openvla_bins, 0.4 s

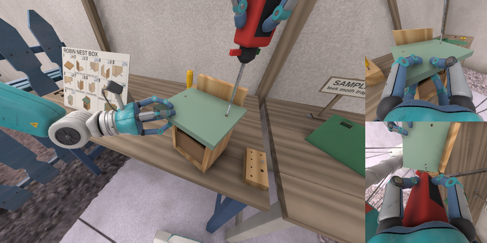R 110 -150 179, -2 74 67, 98 -11 16, 34, tips 0 -25 122, 22 0 122, 0 23 122, -26 0 122. L -32 -19 317, 97 -16 20, 19 -6 -98, 18, tips 0 18 122, 19 0 122, 0 -13 122, -13 0 122. Base. Head 12 42. Camera 1244, 0 -74 -67

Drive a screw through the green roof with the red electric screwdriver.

127 130 130 126 128 128 39 128 128 128 128 128 128 128 128 128 128 128 128 128 128 128 128 128 128 4 128 129 128 128 128 128 128 128 129 128 128 128 128 128 128 128 128
